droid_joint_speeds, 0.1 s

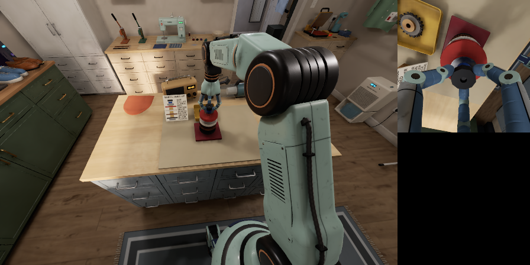R joints -9 31 71 -1 72 -161, 571 89 221, 0 0 -100, -99 16 0, 34, tips 0 -25 146, 22 12 146, -21 13 146. Torso joints 300. Base. Head -6 51. Camera 46 202 667, 62 -7 -78, -11 -99 0

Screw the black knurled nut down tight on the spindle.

[0.00, 0.00, 0.00, 0.01, 0.00, 2.04, 0.87, 0.000, 0.000, 0.000, 0.000, 0.000, 0.000, 0.000, 0.000, 0.000, 0.000, 0.000, 0.000, 0.00, 0.00, 0.00]
